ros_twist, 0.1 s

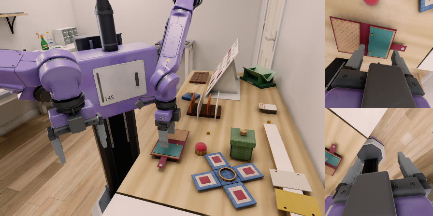R 368 -210 978, 0 0 -100, 0 -100 0, 94. L 337 66 880, 0 0 -100, 65 -76 0, 72. Base. Camera 831 -232 1303, -77 44 -47, 52 85 -5

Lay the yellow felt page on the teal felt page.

right_twist: {linear: {x: 0.000, y: 0.000, z: 0.000}, angular: {x: 0.00, y: 0.00, z: 0.00}}
right_gripper: {position: 0.094}
left_twist: {linear: {x: 0.001, y: 0.000, z: 0.005}, angular: {x: 0.00, y: 0.00, z: 0.00}}
left_gripper: {position: 0.072}
cmd_vel: {linear: {x: 0.000, y: 0.000}, angular: {z: 0.00}}
